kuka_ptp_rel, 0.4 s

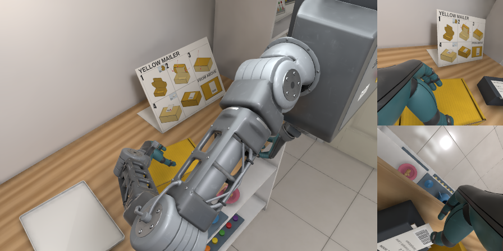R joints 39 37 -125 124 -24 -68 -57, 199 -51 940, 89 29 -35, -42 25 -87, 16, tips 15 25 124, 15 69 126, 7 43 74, -10 40 66. L joints -26 68 -11 112 110 -34 -12, 343 261 1023, -28 -65 -70, -95 29 11, 64, tips 15 -7 124, 21 -86 125, 4 -86 125, -12 -87 122. Torso joints 661. Base. Camera -186 700 1794, 51 -53 -68, -72 -69 -1

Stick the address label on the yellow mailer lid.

R: PTP_REL {A1 2.11, A2 -0.81, A3 2.14, A4 -1.72, A5 3.92, A6 2.68, A7 -1.33}
R: GRIP(9.8)
R: SET_thumb({thumb_x 0.1, thumb_y 1.6, thumb_z 0.6})
R: SET_index({index_x 0.7, index_y -3.2, index_z 0.5})
R: SET_middle({middle_x -1.0, middle_y -0.5, middle_z -0.1})
R: SET_ring({ring_x -0.7, ring_y 0.0, ring_z 0.7})
L: PTP_REL {A1 -0.16, A2 0.01, A3 0.02, A4 0.08, A5 0.00, A6 0.09, A7 -0.02}
L: GRIP(63.8)
